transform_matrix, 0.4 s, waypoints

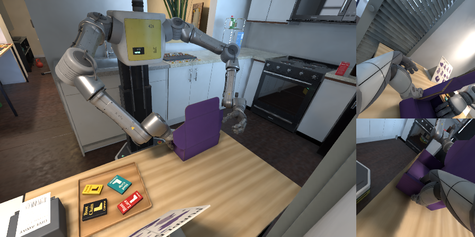R 581 -74 825, -1 1 -100, -4 100 1, 3, tips 19 52 132, 25 72 134, 6 72 134, -11 71 132. L 674 205 936, -2 -98 -18, -100 3 0, 54, tips 13 -17 134, 24 -88 135, 7 -88 135, -11 -89 131. Base. Camera 1098 -417 1397, -69 49 -53, 55 83 5
right matrix: -0.999 -0.044 -0.015 0.581 -0.044 0.999 0.009 -0.074 0.014 0.010 -1.000 0.825; gripper: 0.003; thumb: 0.019 0.052 0.132; index: 0.025 0.072 0.134; middle: 0.006 0.072 0.134; ring: -0.011 0.071 0.132
left matrix: -0.008 -1.000 -0.025 0.674 -0.180 0.026 -0.983 0.205 0.984 -0.004 -0.180 0.936; gripper: 0.054; thumb: 0.013 -0.017 0.134; index: 0.024 -0.088 0.135; middle: 0.007 -0.088 0.135; ring: -0.011 -0.089 0.131
base: 0.000 0.000 0.000

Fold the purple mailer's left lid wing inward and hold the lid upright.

right matrix: -0.999 -0.038 -0.016 0.581 -0.038 0.999 0.001 -0.075 0.016 0.001 -1.000 0.816; gripper: 0.000; thumb: 0.021 0.075 0.120; index: 0.023 0.060 0.131; middle: 0.006 0.064 0.132; ring: -0.011 0.066 0.130
left matrix: -0.007 -1.000 -0.029 0.657 -0.180 0.030 -0.983 0.157 0.984 -0.002 -0.180 0.935; gripper: 0.059; thumb: 0.012 -0.012 0.134; index: 0.024 -0.087 0.135; middle: 0.007 -0.089 0.135; ring: -0.011 -0.090 0.131
